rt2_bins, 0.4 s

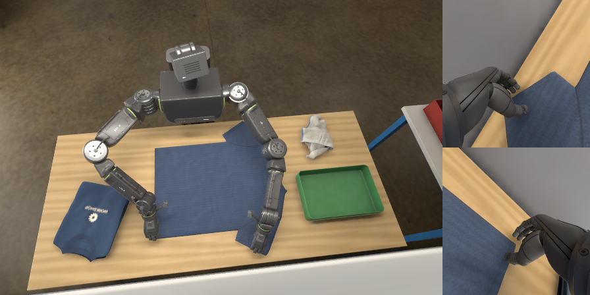R 595 -225 49, -1 0 -100, 100 0 -1, 36, tips 13 15 104, 18 64 105, 3 64 105, -10 64 102, -23 66 91. L 696 231 44, 0 0 -100, -91 42 0, 36, tips 12 -15 105, 18 -64 105, 3 -64 105, -10 -64 102, -23 -66 91. Base. Camera 803 46 1320, -44 6 -90, 11 99 1

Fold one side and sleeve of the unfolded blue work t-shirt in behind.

0 129 127 127 128 128 128 139 128 128 128 128 128 128 128 128 128 128 128 128 128 128 128 128 128 128 128 128 128 142 128 128 128 128 128 128 128 128 128 128 128 128 128 128 128 128 128 128
